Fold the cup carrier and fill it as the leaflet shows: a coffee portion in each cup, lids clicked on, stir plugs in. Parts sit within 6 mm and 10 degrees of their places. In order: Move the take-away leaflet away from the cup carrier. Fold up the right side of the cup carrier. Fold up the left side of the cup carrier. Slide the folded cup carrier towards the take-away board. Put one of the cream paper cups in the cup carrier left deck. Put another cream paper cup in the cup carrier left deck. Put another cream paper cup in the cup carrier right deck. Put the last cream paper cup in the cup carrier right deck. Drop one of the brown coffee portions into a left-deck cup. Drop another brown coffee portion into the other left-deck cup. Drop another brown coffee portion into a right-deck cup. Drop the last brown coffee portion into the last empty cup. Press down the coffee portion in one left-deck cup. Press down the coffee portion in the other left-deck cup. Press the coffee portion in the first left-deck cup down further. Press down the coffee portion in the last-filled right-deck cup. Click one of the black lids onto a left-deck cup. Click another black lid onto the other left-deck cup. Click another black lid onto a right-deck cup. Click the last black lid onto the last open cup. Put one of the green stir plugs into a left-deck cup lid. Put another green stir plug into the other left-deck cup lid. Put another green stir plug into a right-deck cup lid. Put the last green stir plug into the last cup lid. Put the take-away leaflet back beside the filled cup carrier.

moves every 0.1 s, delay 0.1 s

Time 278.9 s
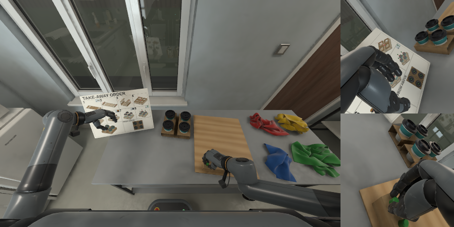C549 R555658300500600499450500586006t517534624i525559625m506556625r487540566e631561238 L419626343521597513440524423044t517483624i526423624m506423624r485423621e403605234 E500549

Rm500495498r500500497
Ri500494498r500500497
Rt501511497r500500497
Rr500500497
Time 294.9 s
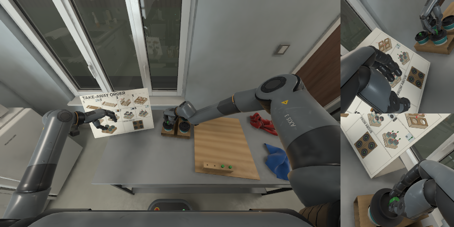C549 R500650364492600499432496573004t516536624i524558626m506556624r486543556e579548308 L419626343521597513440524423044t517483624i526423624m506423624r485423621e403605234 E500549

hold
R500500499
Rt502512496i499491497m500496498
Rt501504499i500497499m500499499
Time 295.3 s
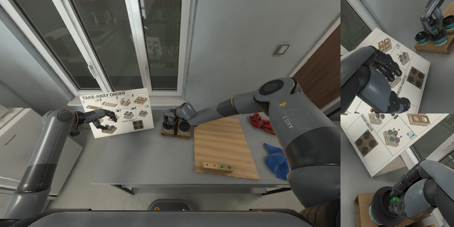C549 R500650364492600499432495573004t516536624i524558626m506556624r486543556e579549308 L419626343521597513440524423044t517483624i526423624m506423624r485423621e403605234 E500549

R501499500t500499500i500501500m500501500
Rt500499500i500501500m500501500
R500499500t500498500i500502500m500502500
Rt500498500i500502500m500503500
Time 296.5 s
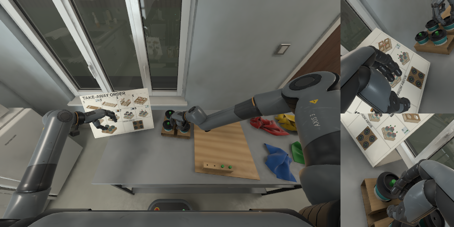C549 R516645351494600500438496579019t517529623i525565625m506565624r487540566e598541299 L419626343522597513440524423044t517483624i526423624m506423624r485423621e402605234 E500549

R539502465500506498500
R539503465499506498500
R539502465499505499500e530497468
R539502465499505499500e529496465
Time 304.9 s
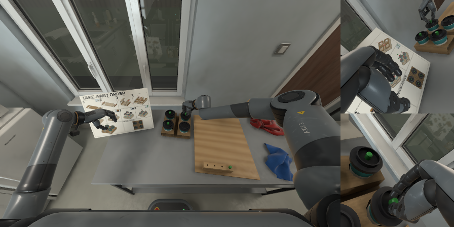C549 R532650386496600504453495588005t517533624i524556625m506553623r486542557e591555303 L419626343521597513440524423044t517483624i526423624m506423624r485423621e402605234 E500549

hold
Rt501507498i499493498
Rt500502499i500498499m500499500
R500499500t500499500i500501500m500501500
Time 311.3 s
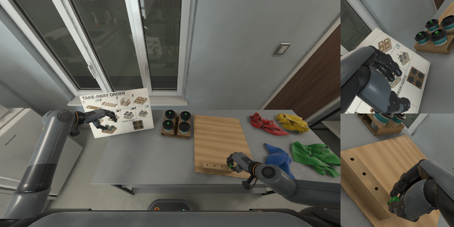C549 R585653296500600500480500598005t517536623i525559625m506555624r487540558e631536239 L419626343521597513440524423044t517483624i526423624m506423624r485423621e402605234 E500549

R488458513500498500500t502512496m500495498r500501499
R479467524500497500500i499492497r500501499
R472480534500495500500r500501499
R468490538500494500500t501512496i499491497r500501499
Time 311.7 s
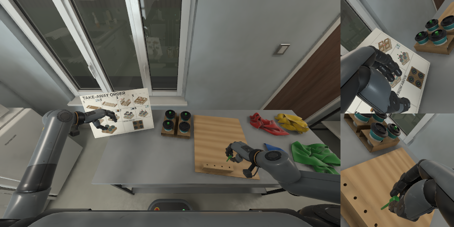C549 R579638304500600500476500597004t517537623i525559625m506555624r487542557e629526236 L419626343521597514440524423044t517483624i526423624m506423624r485423621e403605234 E500549

R467495539500494500500e505530528
R466496539500494500500r500501500
R465495539500494500500t502512496
R465496538500494500500
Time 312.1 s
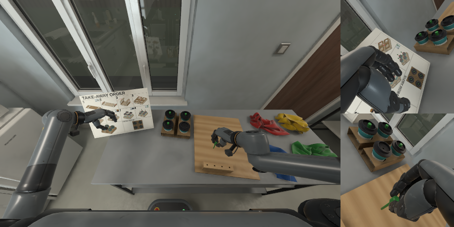C549 R561635323500600499466501594004t517537623i525559625m506554624r486543556e630540251 L419625343521597513440524423044t517483624i526423624m506423624r485423621e402605234 E500549

R466495539501494500500
R466495540501494500500
R466496539500494500500e482514543
R466495539500494500500e479509542
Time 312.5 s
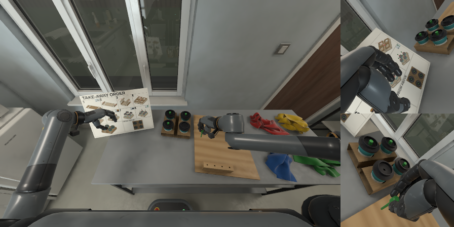C549 R548633338500600499458501591004t517537623i525559625m506554624r486543557e626547265 L419625343521597514440524423044t517483624i526423624m506423624r485423621e402605234 E500549

R466495539501494500500e476508540
R466496538501494500500
R469497536501495500500
R478506526501496500500
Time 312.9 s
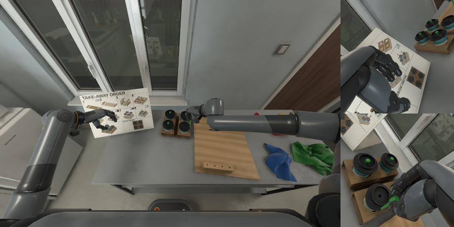C549 R531631357500600499449501586004t517537623i525559625m506554624r486543557e613552286 L419625343521597513440524423044t517483624i526423624m506423624r485423621e403605234 E500549

R488514514
R496511505
hold
R501500499
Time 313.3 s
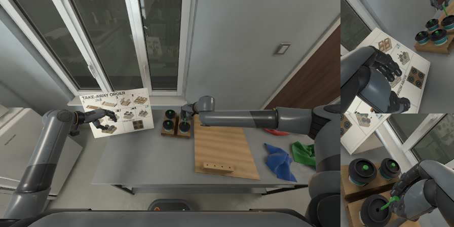C549 R528635361500600499448501585004t517537623i525559625m506554624r486543557e609555290 L419625343521597513440524423044t517483624i526423624m506423624r485423621e403605234 E500549

hold
hold
hold
R501505498503500503500
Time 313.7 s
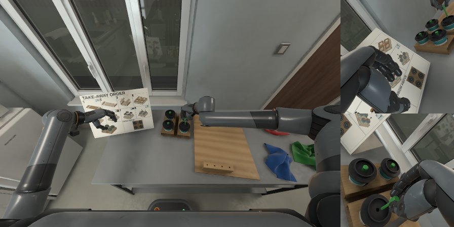C549 R528635361500600500448500585004t517537623i525559625m506554624r486543557e609555290 L419625343521597513440524423044t517483624i526423624m506423624r485423621e403605234 E500549

R502509496505500506500
R502512496503500505500
R502512498502500503500
R500517500
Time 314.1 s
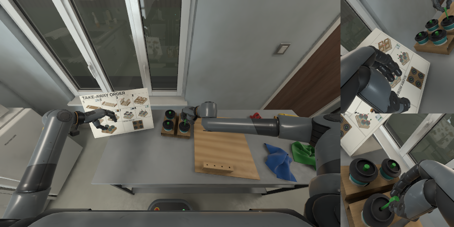C549 R528640360494600505448493585004t517537623i525559625m506554624r486543557e611561286 L419625343521597513440524423044t517483624i526423624m506423624r485423621e402605234 E500549

R500521501
R499522500
R500521499
R500513499
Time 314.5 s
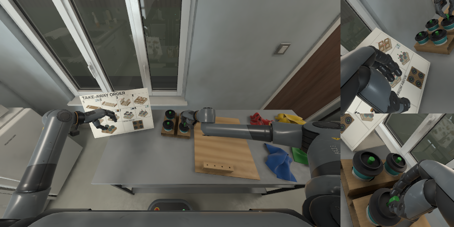C549 R529648360494600505448492585004t517537623i525559625m506554624r486543557e610566286 L419625343521597513440524423044t517483624i526423624m506423624r485423621e403605234 E500549

hold
hold
R500499500t501509497i499493498m500497499
Rt500503499i500498499m500499499
R500499500t500499500i500501500m500501500
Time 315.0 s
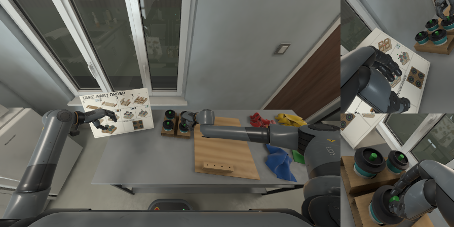C549 R528650360494600505448492585004t517537623i525560625m506555624r486543557e609569285 L419625343521597513440524423044t517483624i526423624m506423624r485423621e403605234 E500549

Rt500499500i500501500
Rt500498500i500502500m500502500
R500499500t500498500i500502500m500503500
R500494500t500495500i500505500m500508500r500499502
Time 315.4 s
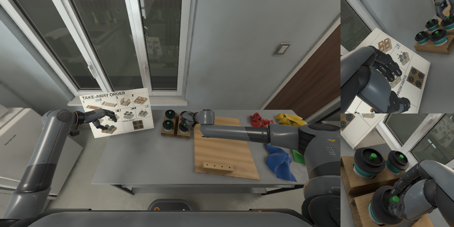C549 R528650360493600505448492585009t517534623i525562625m506557624r486543557e609568285 L419625343521597513440524423044t517483624i526423624m506423624r485423621e402605234 E500549

R500490500i500503500r500499505
R501488500r500498506e502487503
R501489500m500502501r500498506e502489502
R500493500r500499505
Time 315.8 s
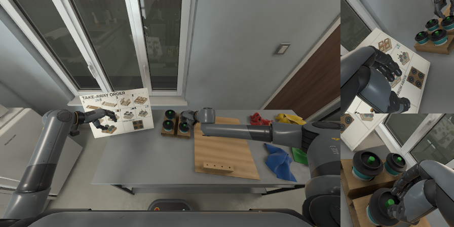C549 R529647360494600505448492585018t517530623i525565625m506564624r487542561e610565286 L419625343521597513440524423044t517483624i526423624m506423624r485423621e402605234 E500549

hold
R500500500r500500502
Ri500499500
R502500499 L500498500t500499500i500502500m500502500r500502500
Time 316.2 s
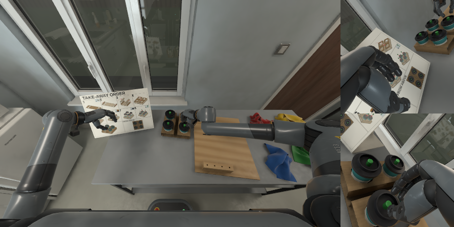C549 R528645360493600505448492585019t517529623i525565625m506565625r487540566e610564286 L419626343521597513440524423044t517483624i526423624m506423624r485423621e403605234 E500549

R513496495500501500500 L500486500t500495500i500501500m500501500
R527492491500503500500 L500472501500499500500t500499500i500501500m500502500
R539489487500505500500 L500461505498497500500i500501500m500501500
R546487484500506500500 L500455511496495500500
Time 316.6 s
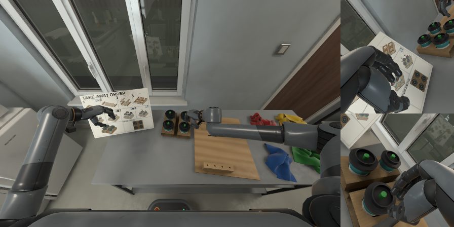C549 R537643358494600505451492587018t517529623i525564625m506565625r487540566e615562282 L419618343521597513441523422040t517481624i526424624m506425624r485425621e401604235 E500549

R549487483500506500500 L499461520493491499500
R549487484499506500500 L498472528490487499500
R548487485499506500500 L497483532490486499500
R546487485500505500500 L496490533490486499500
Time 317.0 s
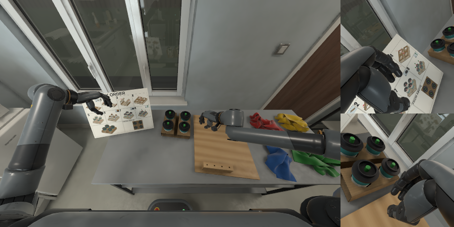C549 R561636350494600506460492591018t517529623i525564625m506565625r487540566e627550264 L418602355521598503457512411040t517482624i526425624m506425624r485425621e396596252 E500549

R538490487500504500500 L497493531490486499500
R528493490499504500500 L497493531490486499500
R514496495 L497494531490486499500
R504499499 L497495532490486499500
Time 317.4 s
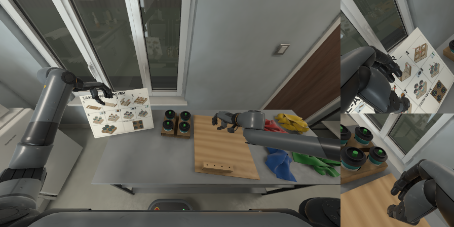C549 R573632346495600506465492593018t517529623i525564625m506565625r487540566e629543256 L416599367524597493474499403040t517482624i526425624m506425624r485425621e396591264 E500549

L496495532490486500500
L497494531490486500500
L498494530490486499500
L498494531490486499500
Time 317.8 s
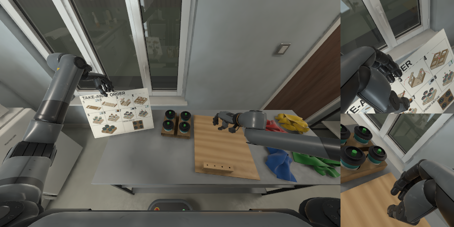C549 R574632345495600506465493593018t517529623i525564625m506565625r487540566e630543255 L415596380528595482495483402040t517482624i526425624m506425624r485425621e401582279 E500549

L497495531490486500500
L497497531490486500500
L498506529491487500500
L499515526492489500500
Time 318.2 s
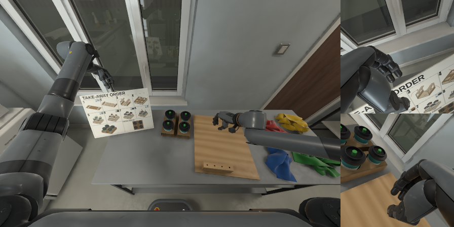C549 R574632345495600506465493593018t517529623i525564625m506565625r487540566e629543255 L414594393534590474515467407040t517482624i526425624m506425624r485425621e410569295 E500549

L499521516495493500500
L499523506499497500500
L499517501
L499507500
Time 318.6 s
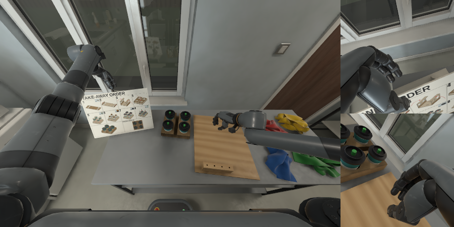C549 R573633345495600506465493593018t517529623i525564625m506565625r487540566e629543255 L413603399537588471523461411040t517482624i526425624m506425624r485425621e420559303 E500549

hold
hold
hold
hold
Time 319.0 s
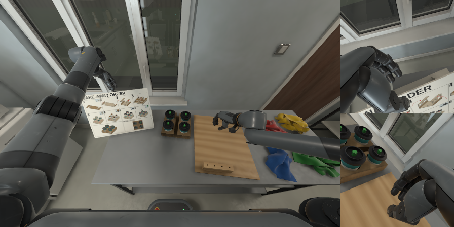C549 R574632345495600506465493593018t517529623i525564625m506565625r487540566e629543255 L413604399537588471523461411040t517482624i526425624m506425624r485425621e421560303 E500549

R500500500
R500500500
hold
hold
